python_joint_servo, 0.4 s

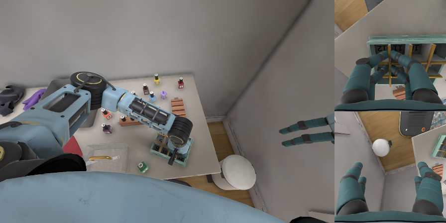R joints 135 95 -118 134 -81 105 131, 321 -365 296, 0 0 -100, 0 100 0, 112, tips 19 -66 131, 19 66 131, -19 66 131, -19 -66 131. L joints 69 21 -107 114 61 -75 0, 286 -13 44, -1 -3 -100, 18 98 -3, 0, tips 19 5 130, 19 -8 130, -19 -7 131, -19 6 130. Torso joints 778. Base. Camera 119 -13 646, 51 14 -85, 23 -97 -2
right.servo_j([2.360, 1.655, -2.056, 2.339, -1.414, 1.841, 2.288])
right.gripper.move(0.112)
right.move_thumb(0.019, -0.066, 0.131)
right.move_index(0.019, 0.066, 0.131)
right.move_middle(-0.019, 0.066, 0.131)
right.move_ring(-0.019, -0.066, 0.131)
left.servo_j([1.196, 0.361, -1.866, 1.998, 1.063, -1.305, -0.007])
left.gripper.move(0.000)
left.move_thumb(0.019, 0.005, 0.130)
left.move_index(0.019, -0.008, 0.130)
left.move_middle(-0.019, -0.007, 0.131)
left.move_ring(-0.019, 0.006, 0.130)
torso.move(0.778)
base.move(0.000, 0.000, 0.000)

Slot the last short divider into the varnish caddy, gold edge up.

right.servo_j([2.360, 1.654, -2.056, 2.338, -1.414, 1.840, 2.288])
left.servo_j([1.194, 0.360, -1.868, 1.993, 1.063, -1.303, -0.010])
left.gripper.move(0.004)
left.move_thumb(0.019, 0.010, 0.131)
left.move_index(0.019, -0.013, 0.131)
left.move_middle(-0.019, -0.012, 0.131)
left.move_ring(-0.019, 0.011, 0.131)
